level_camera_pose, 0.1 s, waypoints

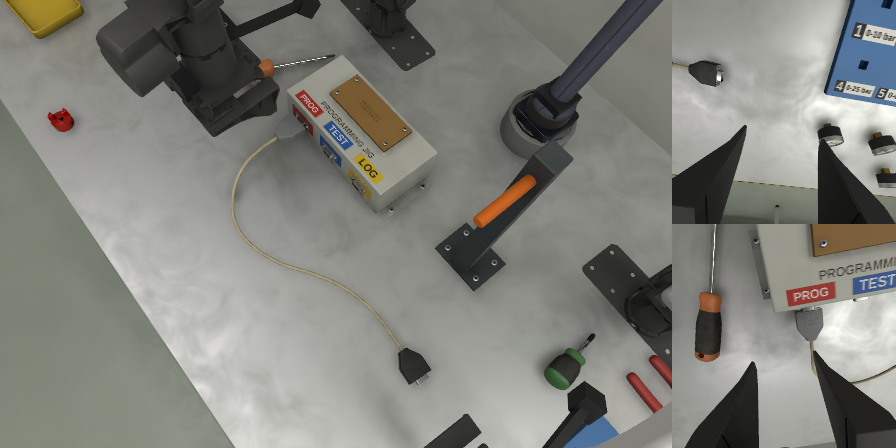R -91 586 416, 7 100 0, 65 -4 -76, 59. L 165 573 -45, 0 100 0, 57 1 -82, 75. Camera 1487, 2 93 36, 100 -3 0
R477646354507600500565496424059 L541643239500600500557501418075

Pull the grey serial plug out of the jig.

R489649351508600501566496425059
